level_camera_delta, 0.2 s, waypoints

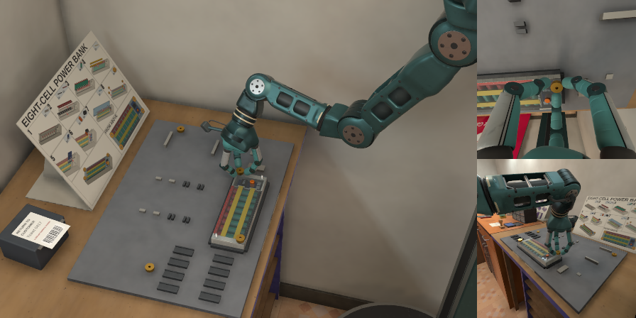R 1 1206 1249, 0 100 0, 76 0 66, 23, tips 0 -20 153, 17 10 153, -17 10 152. Base. Camera 1267, 0 68 73, 100 0 0

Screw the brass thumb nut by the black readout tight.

R499500501500438500503t500499500i502501499m498501499 B500500500
